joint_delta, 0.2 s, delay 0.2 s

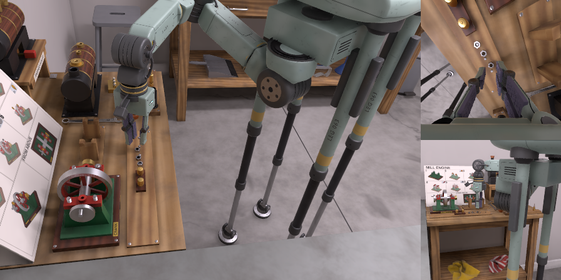R joints 91 108 -81 122 -70 88 1, 578 -180 57, 0 0 -100, 51 -86 0, 21. Torso joints 590. Base. Camera 955 425 666, -56 -51 -65, -73 68 9

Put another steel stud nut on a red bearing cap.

R502495485509487487521500 B500500500
